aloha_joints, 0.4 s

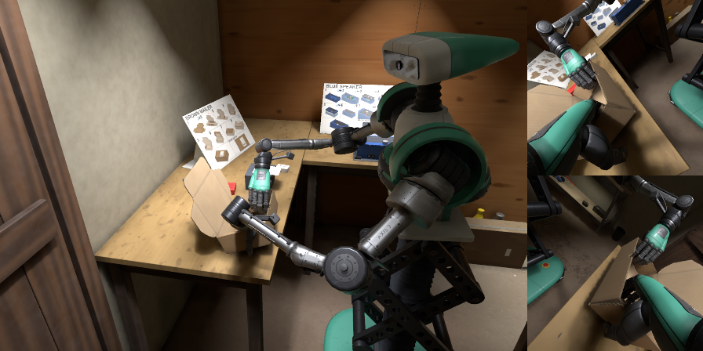R joints 46 33 -44 82 83 -80 -65, 491 -118 858, -1 0 -100, -7 100 0, 42, tips 15 18 124, 21 75 125, 4 76 125, -13 76 122, -28 78 110. L joints 42 33 -40 86 79 -79 -61, 486 114 858, 1 0 -100, 1 100 0, 41, tips 15 -18 124, 21 -75 125, 4 -74 125, -12 -76 122, -27 -78 109. Torso joints 291. Base. Camera 262 979 1572, 18 -87 -46, -98 -20 -1
[0.741, 0.582, -0.704, 1.502, 1.383, -1.383, -1.066, 0.43, 0.015, -0.018, 0.124, 0.021, -0.075, 0.125, 0.004, -0.074, 0.125, -0.012, -0.076, 0.122, -0.027, -0.078, 0.109, 0.810, 0.582, -0.767, 1.428, 1.449, -1.400, -1.136, 0.43, 0.015, 0.018, 0.124, 0.021, 0.075, 0.125, 0.004, 0.076, 0.125, -0.013, 0.076, 0.122, -0.028, 0.078, 0.110, 0.291, 0.000, 0.000, 0.000]

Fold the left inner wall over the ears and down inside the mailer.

[0.795, 0.613, -0.658, 1.515, 1.414, -1.443, -1.013, 0.44, 0.015, -0.019, 0.125, 0.021, -0.077, 0.125, 0.004, -0.073, 0.124, -0.012, -0.076, 0.122, -0.027, -0.078, 0.109, 0.869, 0.608, -0.724, 1.430, 1.477, -1.462, -1.090, 0.44, 0.015, 0.018, 0.124, 0.021, 0.076, 0.125, 0.004, 0.075, 0.125, -0.013, 0.076, 0.122, -0.028, 0.079, 0.110, 0.291, 0.000, 0.000, 0.000]
